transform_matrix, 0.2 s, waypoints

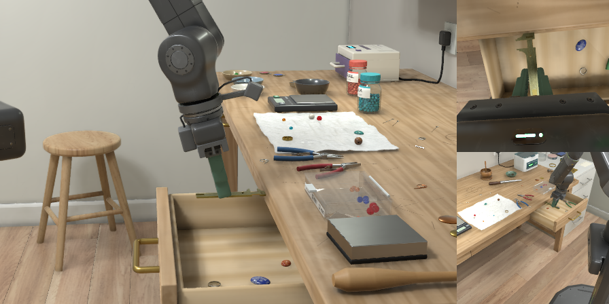R 452 341 778, 12 21 -97, 86 -50 0, 16. Camera 1392 -339 1154, -78 57 -26, 59 81 0
matrix: 0.488 0.864 0.119 0.452 0.839 -0.503 0.210 0.341 0.242 -0.003 -0.970 0.778; gripper: 0.016

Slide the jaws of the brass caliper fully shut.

matrix: 0.489 0.864 0.121 0.455 0.838 -0.503 0.211 0.347 0.243 -0.002 -0.970 0.779; gripper: 0.010
